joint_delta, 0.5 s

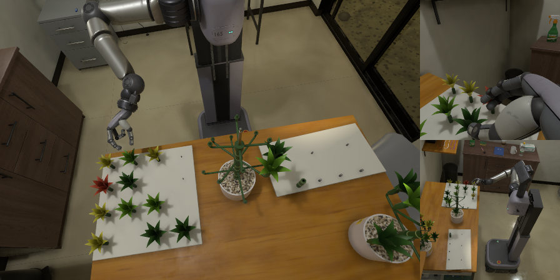R joints 84 101 75 127 11 56 -23, 465 -399 203, 78 16 -61, 21 -98 0, 29, tips 13 18 105, 19 60 106, 6 60 105, -8 34 55. Torso joints 845. Base. Camera 826 -106 807, -48 -1 -88, 13 99 -9

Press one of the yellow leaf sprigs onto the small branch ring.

R484574311427227451786501t499500500i500500500m500500500r500500500
